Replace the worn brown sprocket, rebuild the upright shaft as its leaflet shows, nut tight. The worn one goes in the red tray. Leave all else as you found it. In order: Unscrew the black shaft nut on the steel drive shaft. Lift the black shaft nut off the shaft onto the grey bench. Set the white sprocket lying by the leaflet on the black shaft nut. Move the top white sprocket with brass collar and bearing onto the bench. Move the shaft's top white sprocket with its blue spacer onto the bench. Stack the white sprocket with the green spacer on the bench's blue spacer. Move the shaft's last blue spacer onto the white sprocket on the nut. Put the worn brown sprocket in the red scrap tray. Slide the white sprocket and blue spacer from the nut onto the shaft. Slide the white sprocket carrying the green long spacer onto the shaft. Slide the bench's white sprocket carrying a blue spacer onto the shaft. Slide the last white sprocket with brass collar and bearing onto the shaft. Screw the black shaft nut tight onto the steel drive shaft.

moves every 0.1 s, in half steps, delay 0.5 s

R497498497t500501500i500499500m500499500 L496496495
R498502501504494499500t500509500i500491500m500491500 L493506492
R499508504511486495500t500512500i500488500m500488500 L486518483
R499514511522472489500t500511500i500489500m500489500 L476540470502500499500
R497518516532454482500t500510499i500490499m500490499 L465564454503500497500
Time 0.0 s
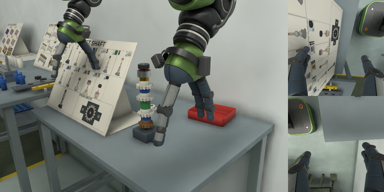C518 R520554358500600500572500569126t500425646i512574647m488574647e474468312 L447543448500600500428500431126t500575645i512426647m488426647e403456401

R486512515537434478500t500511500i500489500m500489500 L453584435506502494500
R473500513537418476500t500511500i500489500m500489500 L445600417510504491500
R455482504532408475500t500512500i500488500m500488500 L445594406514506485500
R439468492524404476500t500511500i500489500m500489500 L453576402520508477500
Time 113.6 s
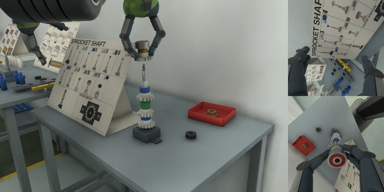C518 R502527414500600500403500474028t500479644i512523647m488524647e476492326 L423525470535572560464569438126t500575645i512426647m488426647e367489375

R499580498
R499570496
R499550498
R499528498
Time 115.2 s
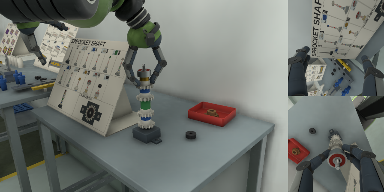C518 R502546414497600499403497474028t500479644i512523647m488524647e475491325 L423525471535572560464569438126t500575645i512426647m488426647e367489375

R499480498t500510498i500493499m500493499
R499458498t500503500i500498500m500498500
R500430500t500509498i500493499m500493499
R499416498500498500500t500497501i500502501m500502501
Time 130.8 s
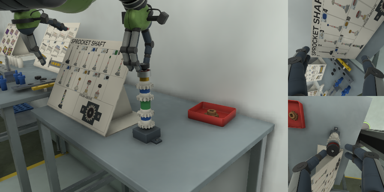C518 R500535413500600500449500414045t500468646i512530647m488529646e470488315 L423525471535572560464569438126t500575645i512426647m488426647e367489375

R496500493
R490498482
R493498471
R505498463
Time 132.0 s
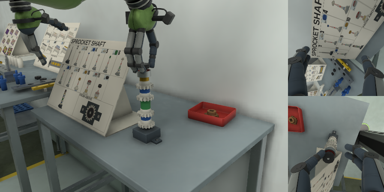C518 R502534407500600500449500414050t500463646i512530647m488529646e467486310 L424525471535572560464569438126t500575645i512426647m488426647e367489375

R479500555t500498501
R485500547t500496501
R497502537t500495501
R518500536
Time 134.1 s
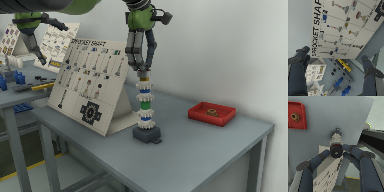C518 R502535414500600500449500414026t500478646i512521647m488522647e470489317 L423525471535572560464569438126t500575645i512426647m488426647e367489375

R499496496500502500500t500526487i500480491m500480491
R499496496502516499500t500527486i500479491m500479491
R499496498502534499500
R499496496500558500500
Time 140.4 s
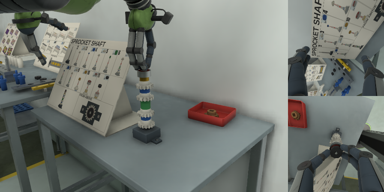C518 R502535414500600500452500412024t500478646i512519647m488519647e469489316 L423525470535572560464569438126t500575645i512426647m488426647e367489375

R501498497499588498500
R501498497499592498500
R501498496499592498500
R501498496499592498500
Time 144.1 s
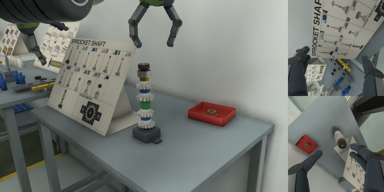C518 R510520412491599508403493476070t500456645i512543646m488543647e472492327 L423525470535572560464569438126t500575645i512426647m488426647e367489375

hold
hold
hold
hold
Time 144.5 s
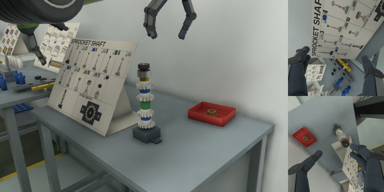C518 R518515411479597514410487458070t500456645i512543646m488543647e468492331 L423525471535572560464569438126t500575645i512426647m488426647e367489375

hold
hold
hold
R499502498
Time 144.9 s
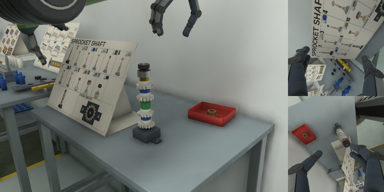C518 R521513411477596515413486453070t500456645i512543646m488543647e468492333 L423525471535572560464569438126t500575645i512426647m488426647e367489375

hold
hold
hold
hold
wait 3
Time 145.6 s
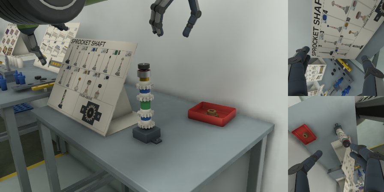C518 R521514411477596515413487453070t500456645i512543646m488543647e468492333 L423525471535572560464569438126t500575645i512426647m488426647e367489375

hold
hold
hold
hold
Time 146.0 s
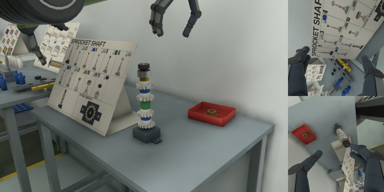C518 R521514411477596515413487453070t500456645i512543646m488543647e468492333 L423525471535572560464569438126t500575645i512426647m488426647e367489375

hold
hold
hold
hold
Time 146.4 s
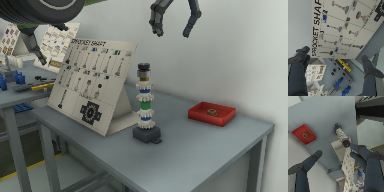C518 R521514411477596515413487453070t500456645i512543646m488543647e468492333 L423525471535572560464569438126t500575645i512426647m488426647e367489375

done
